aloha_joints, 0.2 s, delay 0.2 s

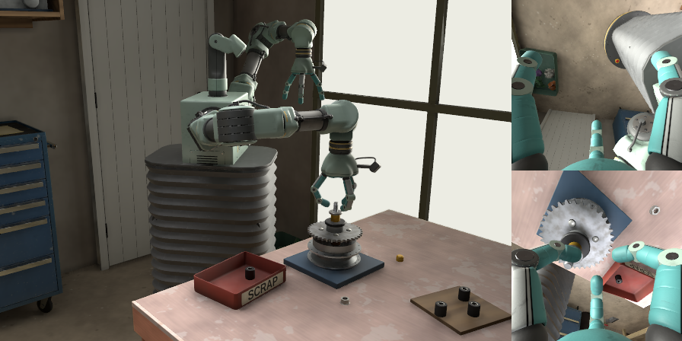R joints 120 65 -116 106 -113 108 -54, 442 -394 190, 0 0 -100, -55 -84 0, 43, tips 0 -30 133, 26 15 133, -26 15 133. L joints -8 136 44 120 -71 107 -72, 291 248 398, 0 0 -100, 0 -100 0, 142, tips 0 82 147, 71 -41 147, -71 -41 147. Torso joints 314. Base. Camera 442 -1701 636, -16 95 -26, 99 17 0
[-0.144, 2.368, 0.776, 2.101, -1.232, 1.869, -1.261, 1.00, 0.000, 0.082, 0.147, 0.071, -0.041, 0.147, -0.071, -0.041, 0.147, 2.103, 1.142, -2.023, 1.847, -1.964, 1.880, -0.940, 0.31, 0.000, -0.030, 0.133, 0.026, 0.015, 0.133, -0.026, 0.015, 0.133, 0.314, 0.000, 0.000, 0.000]

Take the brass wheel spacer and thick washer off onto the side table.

[-0.143, 2.369, 0.777, 2.101, -1.231, 1.870, -1.261, 1.00, 0.000, 0.082, 0.147, 0.071, -0.041, 0.147, -0.071, -0.041, 0.147, 2.102, 1.090, -1.974, 1.917, -1.934, 1.898, -0.825, 0.31, 0.000, -0.030, 0.133, 0.026, 0.015, 0.132, -0.026, 0.015, 0.133, 0.314, 0.000, 0.000, 0.000]
